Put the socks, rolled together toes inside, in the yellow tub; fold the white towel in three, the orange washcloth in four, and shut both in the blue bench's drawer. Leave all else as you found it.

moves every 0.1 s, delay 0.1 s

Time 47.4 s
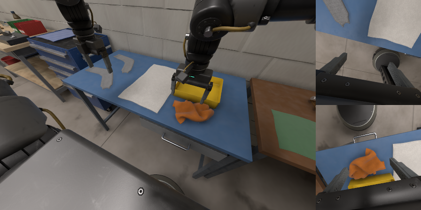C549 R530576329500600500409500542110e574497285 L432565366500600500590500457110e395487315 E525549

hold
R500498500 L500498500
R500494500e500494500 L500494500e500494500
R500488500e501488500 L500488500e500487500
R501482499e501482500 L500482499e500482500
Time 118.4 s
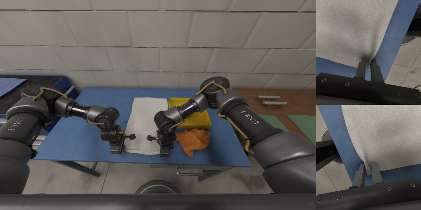C548 R509667306500600500504500600017e557568330 L446667309500600500497500400013e393570319 E500548

R501502501500500499492 L500501500500500500493
hold
R501502500500500500495
hold
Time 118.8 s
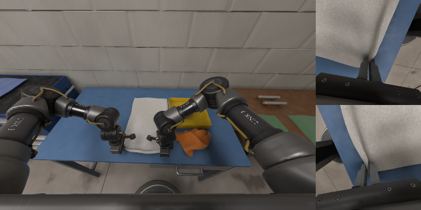C548 R509667306500600501504499600006e556568330 L446667310500600501497501400006e393570319 E500548

L500502499499500500490
hold
hold
hold
R499487489494501500500 L497488488494500501500
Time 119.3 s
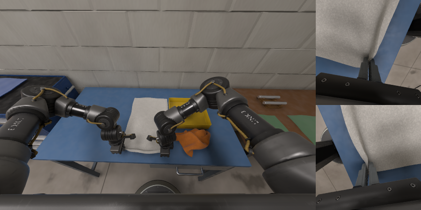C548 R509667306500600501504499600006e557568330 L446667310500600500497500400005e393570319 E500548

R497475477488501500500 L495475475488500501500
R495477466482500500500 L494477465483500501500
R494487456478500500500 L495487457478500501500e496495499
R494494452477500501500 L494494453476500501500e498503498
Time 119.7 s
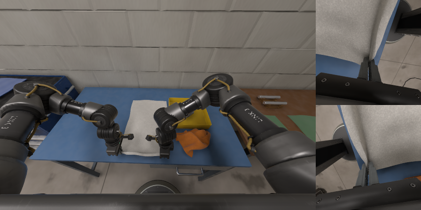C548 R508660297499599486504514599005e558565330 L445659300500599486497486401005e391565319 E500548

R495497452476500501500 L494496451475500501500e498509497
R495497453476500501500 L495496452476500501500e499512497
R496494458478500501500 L496493457478500501500
R499482484486500501500 L499482484485500500500
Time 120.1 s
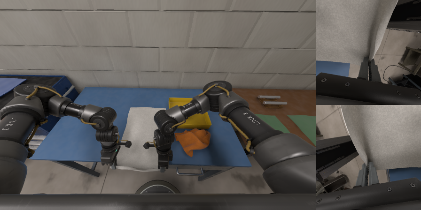C548 R506657277498588453504547588005e560573328 L443657280498589454497454411004e390568318 E500548

R502470514496500500500 L502470514495500500500
R505468533505500500500e509461508 L504468533505500500500
R506472539512500499500e504456507 L505472539511501500500
R506477544516500499500 L506477543515500500500
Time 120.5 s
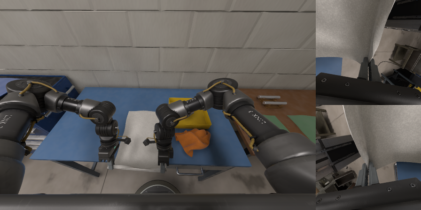C548 R506647279497584446504554584005e564567330 L443647282499584446497446416004e390561319 E500548

R506483546518500499500 L505482545518500500500e507462504
R506491548520500499500 L505491548520500499500e508466503
R507500550521500498500 L506501550522500499500
R506513547520500499500 L505513547520500499500
